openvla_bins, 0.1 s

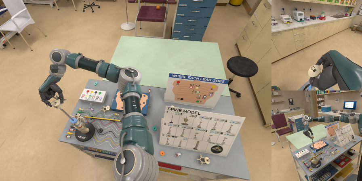R -387 59 659, 20 88 42, -94 29 -17, 21, tips 16 22 124, 15 71 125, 6 45 63, -10 43 56, -22 42 50. Base. Camera 969, -5 -58 -82

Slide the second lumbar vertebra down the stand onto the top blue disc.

128 128 128 128 128 128 16 128 128 128 128 128 128 128 128 128 128 128 128 128 128 128 128 128 128
